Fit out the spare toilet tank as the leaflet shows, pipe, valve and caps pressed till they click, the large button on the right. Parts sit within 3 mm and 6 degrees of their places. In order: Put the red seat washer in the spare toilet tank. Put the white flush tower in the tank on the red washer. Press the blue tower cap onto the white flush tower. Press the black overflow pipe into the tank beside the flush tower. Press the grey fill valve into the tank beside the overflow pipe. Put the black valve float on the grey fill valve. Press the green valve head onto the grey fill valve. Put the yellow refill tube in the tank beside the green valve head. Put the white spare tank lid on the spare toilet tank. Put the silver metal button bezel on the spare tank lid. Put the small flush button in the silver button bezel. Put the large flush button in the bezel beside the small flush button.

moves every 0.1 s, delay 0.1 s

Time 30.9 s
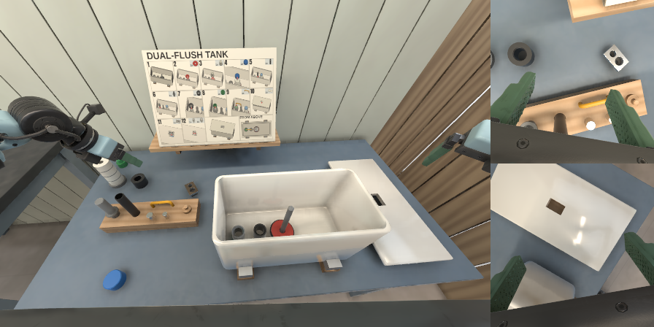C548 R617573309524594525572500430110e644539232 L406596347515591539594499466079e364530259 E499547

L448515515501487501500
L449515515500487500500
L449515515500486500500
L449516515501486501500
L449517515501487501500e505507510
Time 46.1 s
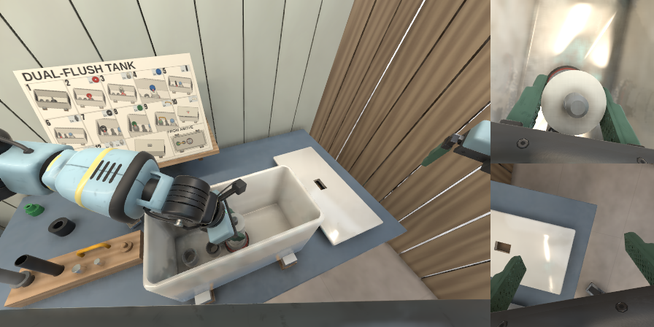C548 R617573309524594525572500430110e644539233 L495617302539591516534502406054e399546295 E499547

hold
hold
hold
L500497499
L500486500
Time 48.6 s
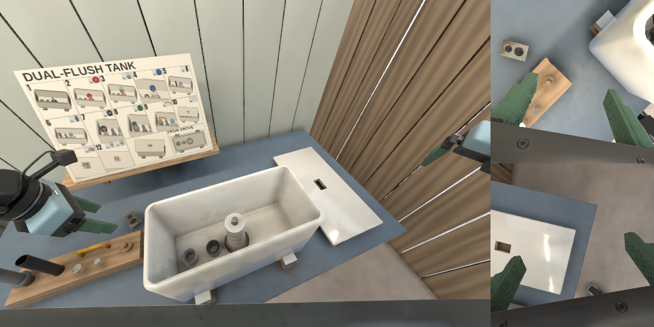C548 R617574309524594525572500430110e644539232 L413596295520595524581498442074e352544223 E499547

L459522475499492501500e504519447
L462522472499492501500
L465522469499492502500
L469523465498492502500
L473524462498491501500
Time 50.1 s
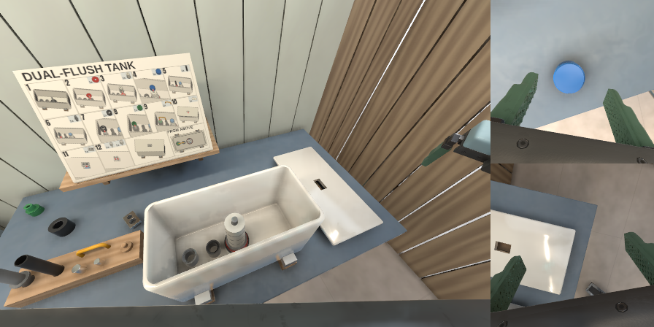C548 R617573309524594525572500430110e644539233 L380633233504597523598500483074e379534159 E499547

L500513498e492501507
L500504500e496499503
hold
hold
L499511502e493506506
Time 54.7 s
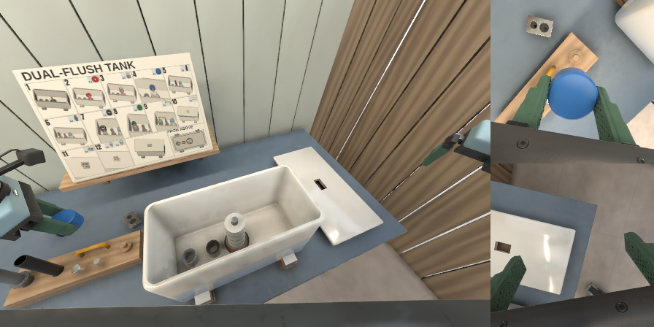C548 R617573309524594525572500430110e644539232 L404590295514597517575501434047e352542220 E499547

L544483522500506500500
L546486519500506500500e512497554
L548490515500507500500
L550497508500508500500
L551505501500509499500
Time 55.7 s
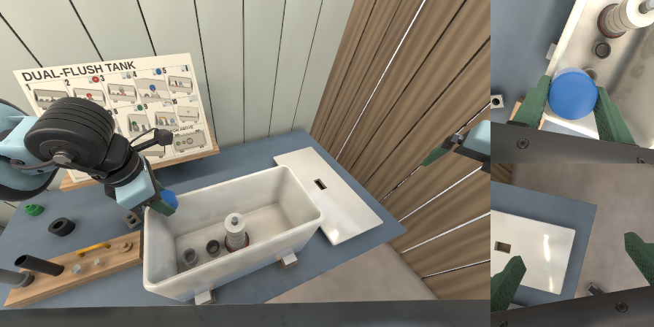C548 R617573309524594525572500430110e644539233 L458587303518598511552500414047e372543274 E499547

L551510493500510499500
L550510493501510500500e543503533
L547511494501509500500e542503528
L532515496500506499500e528508516
L515519497
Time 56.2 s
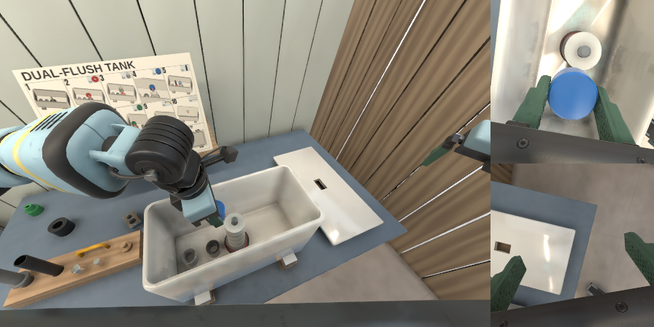C548 R617573309524594525572500430110e644539232 L485594299520598508535501406047e397547294 E499547

L504513499500501499500
hold
hold
hold
L509498504
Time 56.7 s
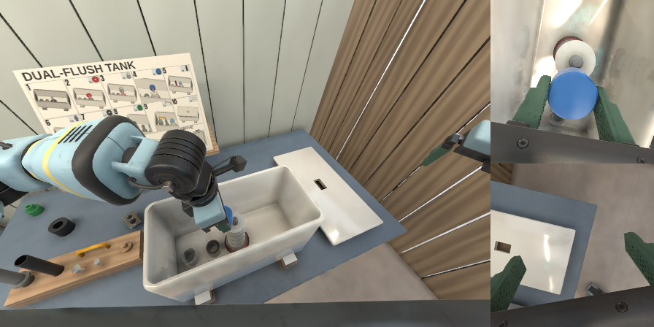C548 R617573309524594525572500430110e644539232 L487597299521597508534500406047e398550294 E499547

L518498507
L517503506
L511509503
L504511501
L501510500
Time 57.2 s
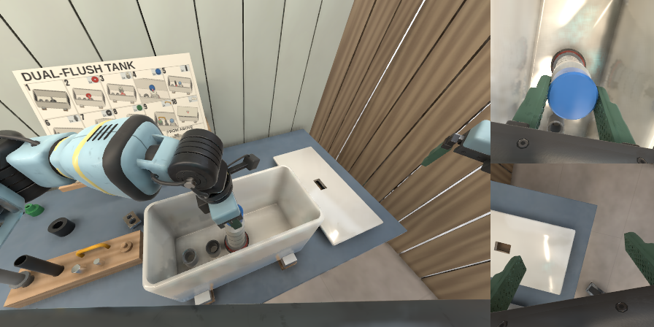C548 R617573309524594525572500430110e644539232 L493599301521598508534500406047e404551297 E499547

L500510500
L500510500
L500510500
L500510500
L500510500
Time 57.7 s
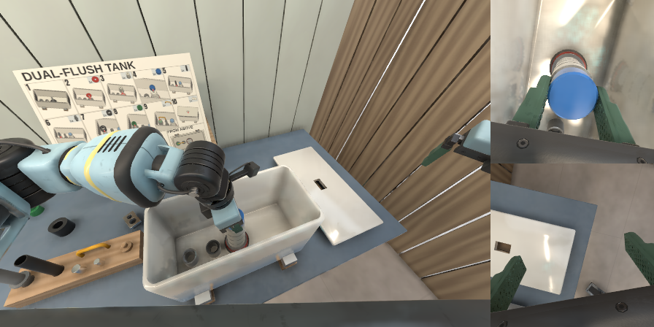C548 R617573309524594525572500430110e644539232 L493605301521597508534500406047e405554296 E499547

L499509500
L499509500
hold
L499509500500500501500
hold
hold
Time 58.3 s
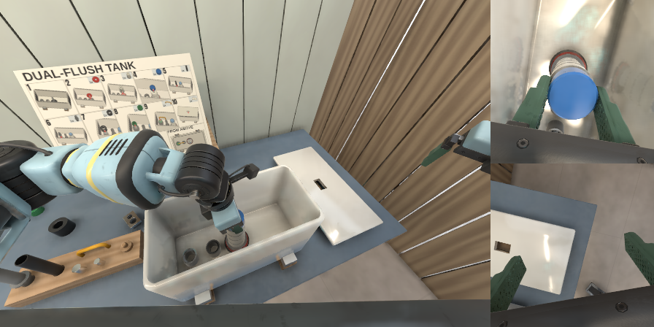C547 R617573309524594525572500430110e644539233 L493606301521597508534500406047e405555296 E499547

L499506501
L500503501
L500501501
L500498501
hold
hold
L500498501500500501515
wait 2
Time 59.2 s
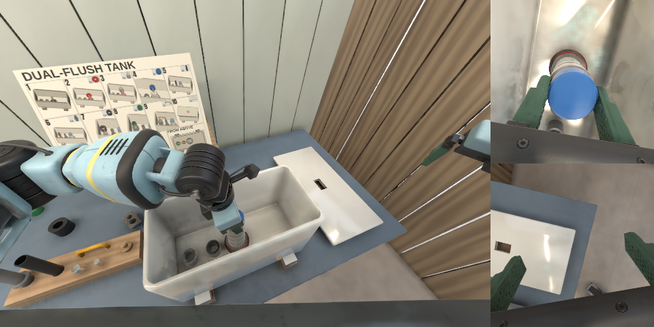C548 R617573309524594525572500430110e644539233 L494605301521597508534500406052e405555296 E499547

L499500499500500500500
L499493499
L499482500e499486501
L492472501500498500500
L478468502500495500500
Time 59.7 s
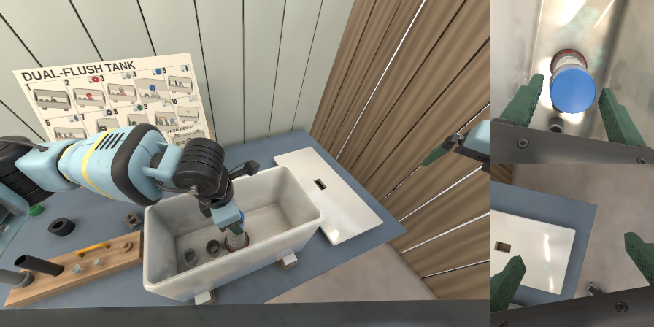C548 R617573309524594525572500430110e644539232 L493601301521598508534501406062e405552297 E499547

L465471503500492500490
L457477504501490499500
L453484505501489499500
L451491504500489500500
L450495504500489500500
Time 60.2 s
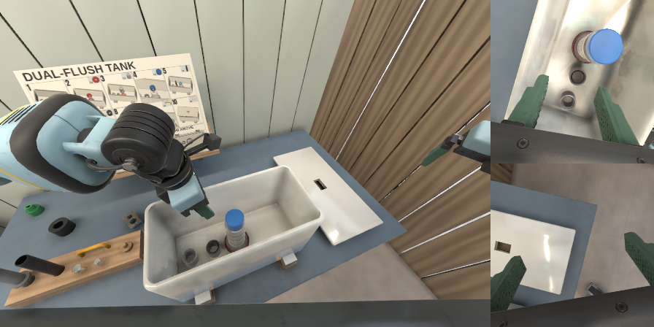C548 R617574309524594525572500430110e644539233 L471587303520597513550501414052e382545284 E499547

L450498504501489499500e462498461
L450501504501489499500e464499458
L450503505500489500500e469500458
L450506505500489500500e473501457
L451509504501489500500e476502456
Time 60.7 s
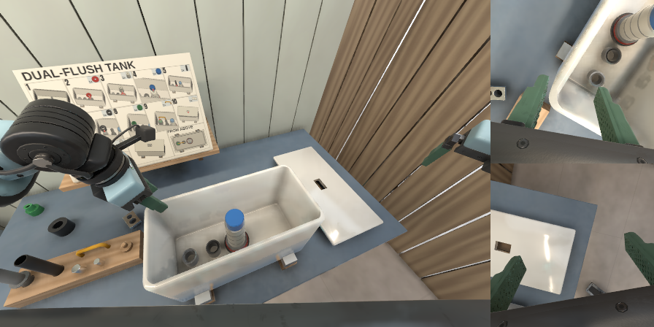C548 R617573309524594525572500430110e644539232 L446586306519597518566501425052e366544266 E499547

L451512504501489500500e480502457
L451513504501490499500
L452514504500490499500
L454515504500490500500
L460515504501491500500
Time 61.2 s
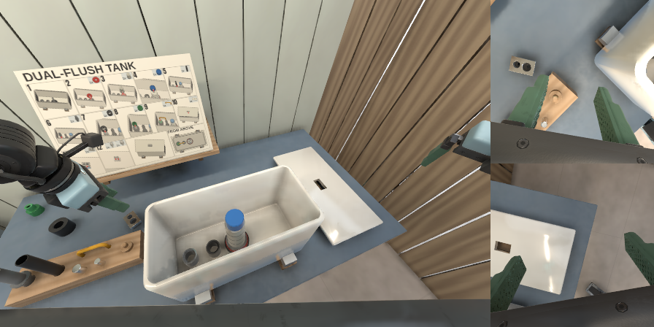C548 R617574309524594525572500430110e644539233 L419593309516596522579501439052e355545242 E499547

L469512502501493500500
L481507501500496500500
L492503501500498500500
hold
hold
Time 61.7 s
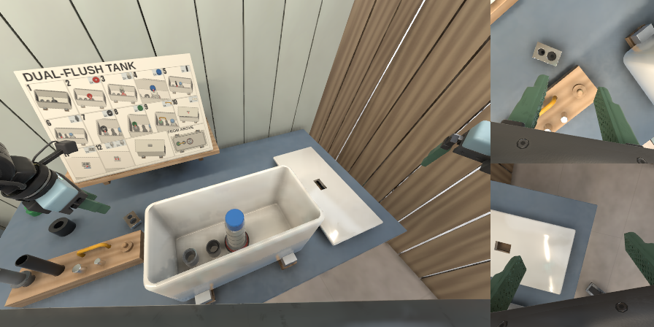C548 R617574309524594525572500430110e644539233 L405598310514596524586500448052e353545233 E499547

hold
hold
B499502500
B498508500
B497515500
B496522500
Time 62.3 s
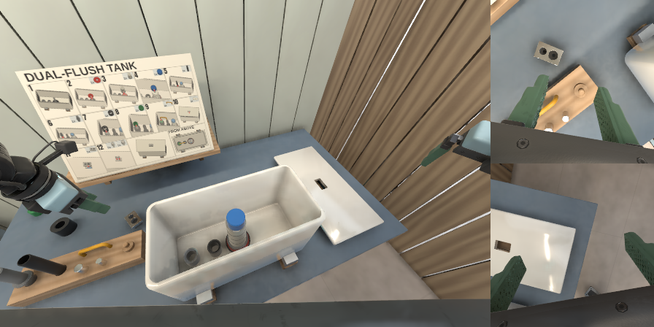C548 R617574309523594525572500430110e644539233 L405598310514596524586501448052e353545233 E499547

B494528500
L499500500 B494531499
B494531499
B494528499
B495524500
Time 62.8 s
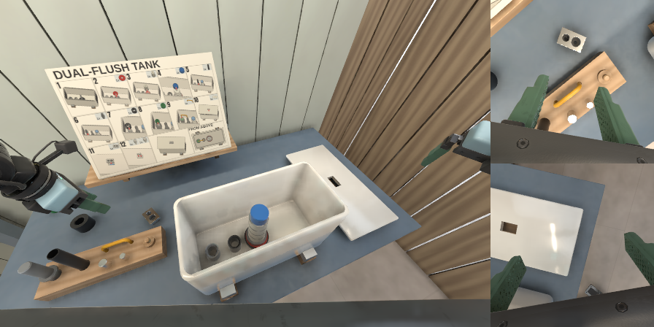C548 R617574309524594525572500430110e646539233 L405598310514596525586501448052e355545233 E499547

B496518500
B498511500
hold
hold
hold
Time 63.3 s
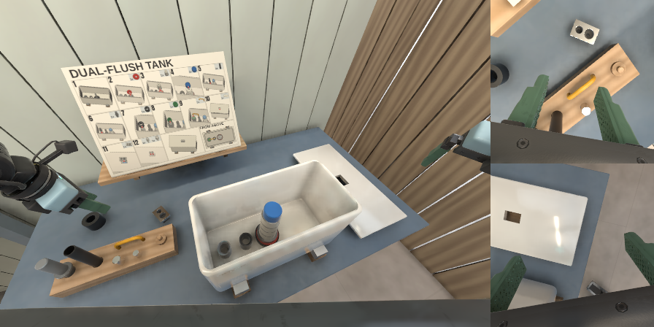C548 R617574309524594525572500430110e645539233 L405598310514596525586501448052e354545233 E499547

hold
hold
hold
hold
L495501491500499500500
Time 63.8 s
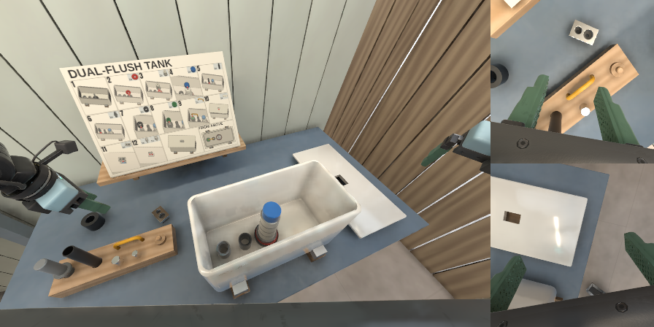C548 R617574309524594525572500430110e644539233 L405598310514596525586501448052e353545233 E499547

L487503480501497500500
L481504470501495499500
L478506463501494499500
L477508462501495499500
L479510466501495499500
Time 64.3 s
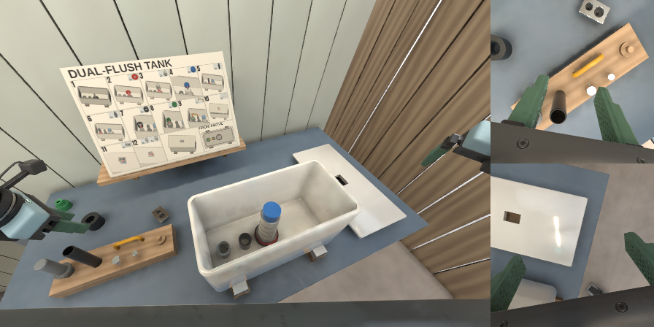C548 R617574309524594525572500430110e644539233 L396601296513595527589501455052e352541217 E499547

L486515478
L494517490500499499500
L498511497
hold
L500500500
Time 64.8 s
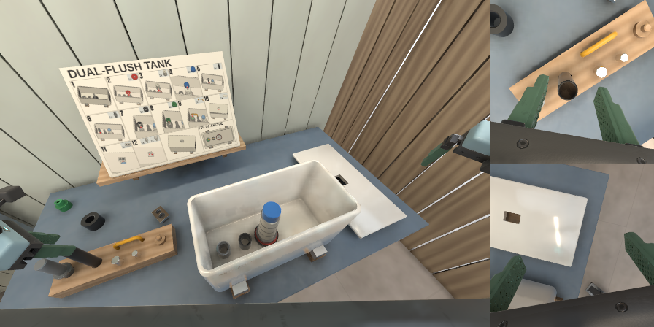C548 R617574309524594525572500430110e644539232 L391607288513595528591500458052e354537203 E499547

hold
hold
hold
L501500501
hold
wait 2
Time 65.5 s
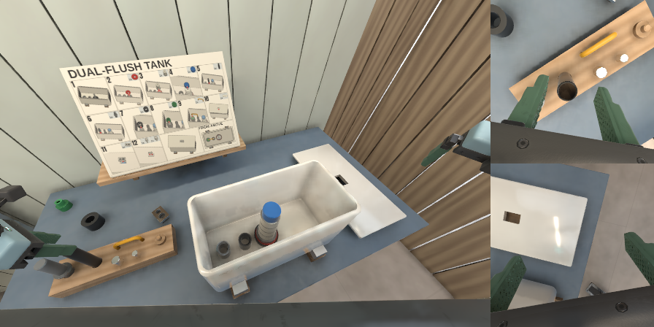C548 R617574309524594525572500430110e644539233 L391607288513595528591500458052e354537203 E499547

L499513500e499504502
L497525499500499501500e499506506
L497529499
L499529499
L500523499
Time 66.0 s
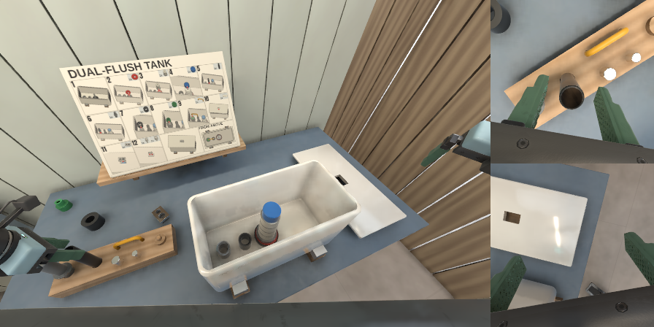C548 R617574309524594525572500430110e644539233 L390617288512595528591501459052e354539205 E499547

L500515500
L500507500
hold
hold
L500500500500500500460
L500500500500500500460
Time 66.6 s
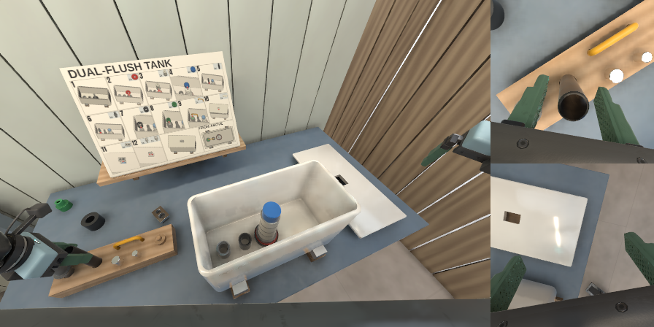C548 R617574309524594525572500430110e644539233 L390623288512595528591501459052e353540208 E499547

L500500500500500500460
L500500499500500500465
hold
L500500500
hold
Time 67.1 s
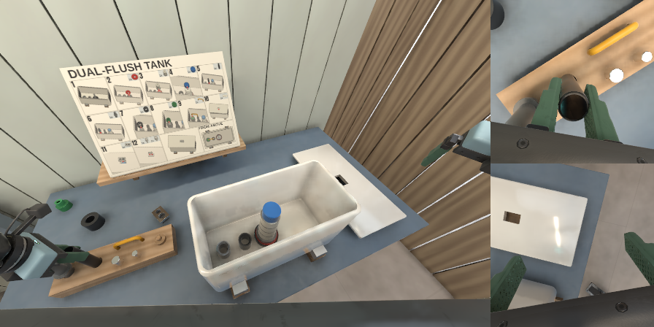C548 R617574309524594525572500430110e644539233 L390623288512595528591501459025e353540208 E499547

hold
L500488501
L500475501
L500467501
L503465502500501500500
L513465510500504499500
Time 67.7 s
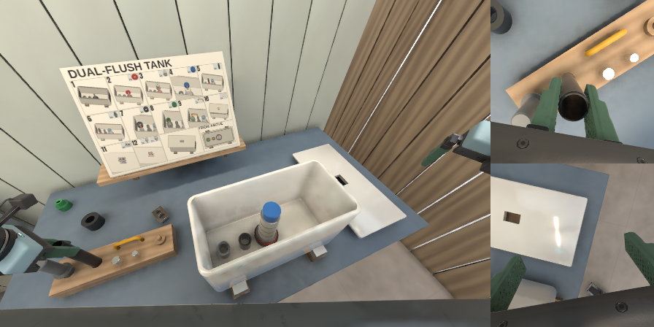C548 R617574309524594525572500430110e644539233 L391610288512595529591501459025e354538204 E499547

L524467519500507500500
L531468524499509500500
L533468525499509500500
L534467524500509500500
L536467521501509500500
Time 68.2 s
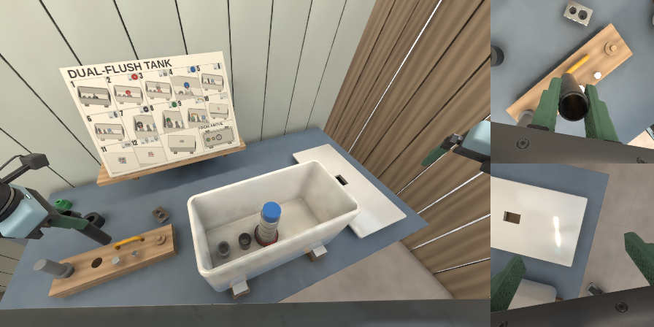C548 R617574309524594525572500430110e644539233 L405593298516595526585500447025e352541218 E499547

L538467519500509500500
L539468515500509500500e508499549
L541469510500509500500
L542469506500508500500
L544470501500508499500
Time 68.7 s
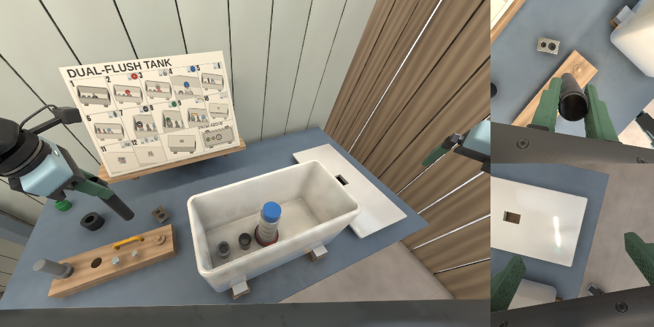C548 R617573309524594525572500430110e644539233 L429573306520595523573501432025e358541249 E499547

L544471498500508499500
L544472495500508500500
L545474492500508500500
L548481490500509500500e529483538
L550489489500510499500
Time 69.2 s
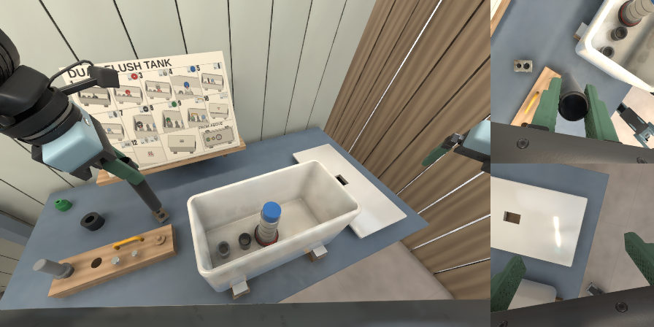C548 R617573309524594525572500430110e644539233 L451560303523595520563501422025e368536268 E499547

L551497489500511499500
L551505489500511500500
L547516492500510500500
L541529495500509499500
L531540498500507499500e523518517
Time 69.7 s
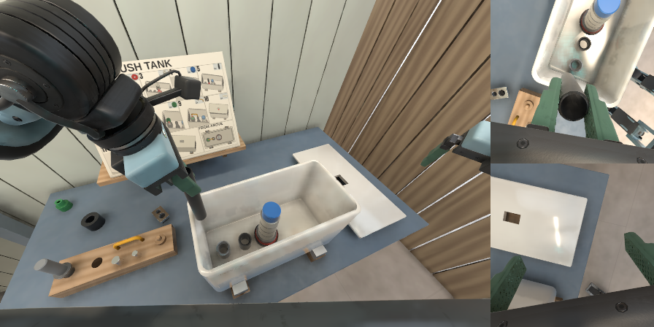C548 R617574309524594525572500430110e644539233 L478564298526595515547501412025e388533287 E499547

L523547500500506499500e515522511
L519549501500505499500
L517550501500504500500
L517550501500504500500
L515547501501503499500
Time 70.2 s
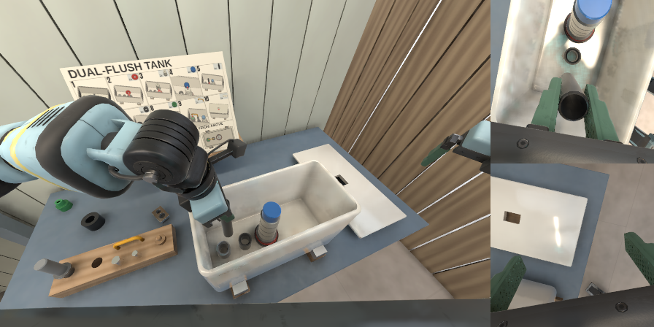C548 R617574309524594525572500430110e644539233 L491589298528595511537500407025e398545294 E499547

L510539501501502499500
L504528500500501500500
L500515500
hold
hold
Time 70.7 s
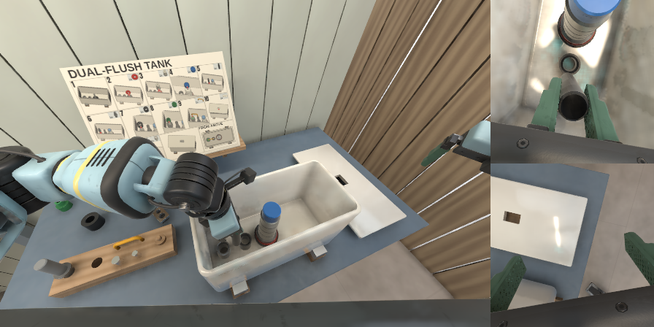C548 R617574309524594525572500430110e644539233 L495605298529595511535500406025e402557295 E499547

hold
L511498504e510495506
L520498508
L517504507501500500500
L508511503
L502514500
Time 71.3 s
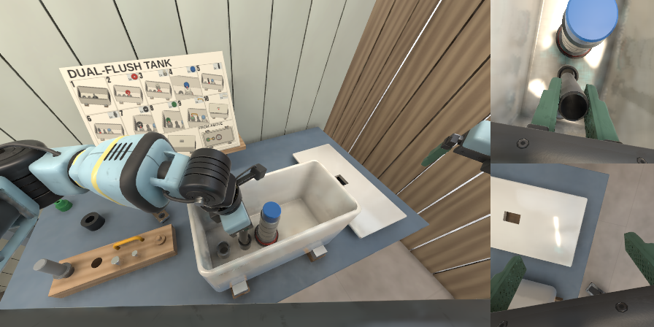C548 R617574309524594525572500430110e644539232 L500605300528595511535501406025e407556297 E499547

L500514500
L500516500
L500518500
L500516501
L500513500
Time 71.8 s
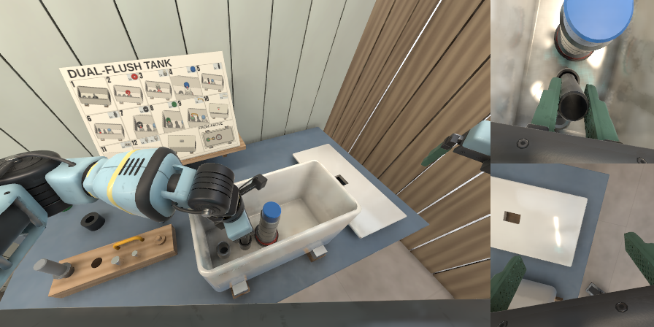C548 R617574309524594525572500430110e644539233 L501614300529595512535501406025e408562296 E499547

L500511500
L500511500
L500512501
hold
hold
